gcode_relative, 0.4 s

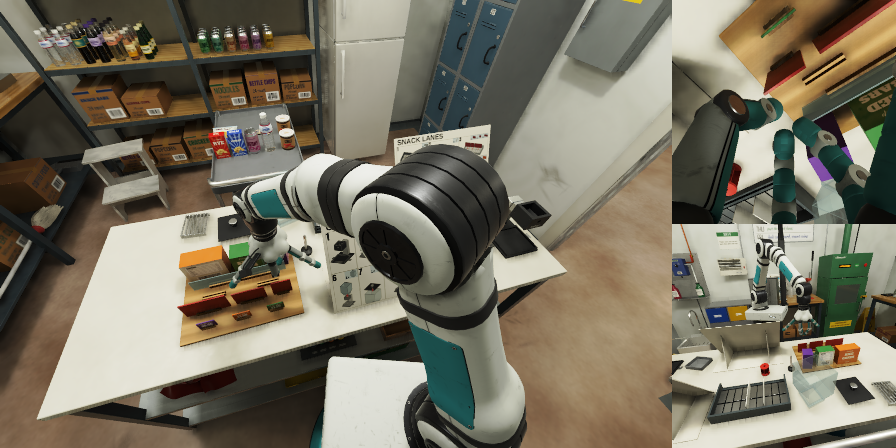R 397 388 162, 0 0 -100, 94 33 0, 15, tips 0 -15 146, 113 -36 129, 9 12 147, -9 13 146, -113 -37 129. Base. Camera 19 194 793, 65 4 -76, 7 -100 0

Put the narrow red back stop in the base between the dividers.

G91 G1 X-1.7 Y0.3 Z-48.8 A-0.1 B0.2 C0.5 S15.2
